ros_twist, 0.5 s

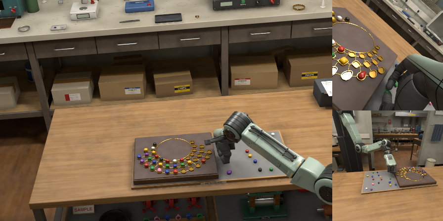R 637 238 39, 0 -1 -100, 97 -23 0, 0, tips 22 41 129, 25 68 131, 8 52 80, -13 49 72. Camera -637 890 1216, 78 -28 -56, -38 -92 -7

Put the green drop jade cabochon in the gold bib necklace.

twist: {linear: {x: 0.003, y: 0.078, z: 0.023}, angular: {x: 0.00, y: 0.00, z: 1.17}}
gripper: {position: 0.000}
thumb: {thumb_x: 0.000, thumb_y: 0.000, thumb_z: 0.000}
index: {index_x: 0.000, index_y: 0.000, index_z: 0.000}
middle: {middle_x: 0.000, middle_y: 0.004, middle_z: -0.004}
ring: {ring_x: 0.000, ring_y: 0.003, ring_z: -0.005}
